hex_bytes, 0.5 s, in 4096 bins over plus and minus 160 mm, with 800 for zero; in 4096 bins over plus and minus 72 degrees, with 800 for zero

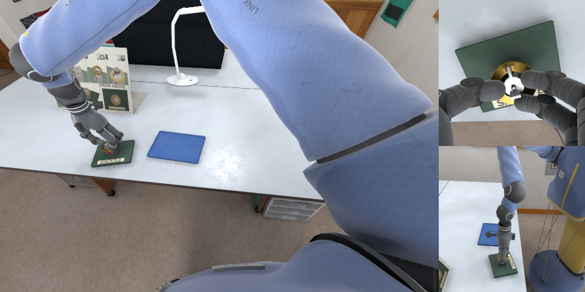R -442 551 469, 1 100 0, 98 -1 -19, 13, tips 0 -19 158, 15 19 160, -15 14 159. Base. Camera 612, 0 76 64, 100 0 0

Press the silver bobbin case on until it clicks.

8097FE786800800800FFF800800800800800800800800800800800800
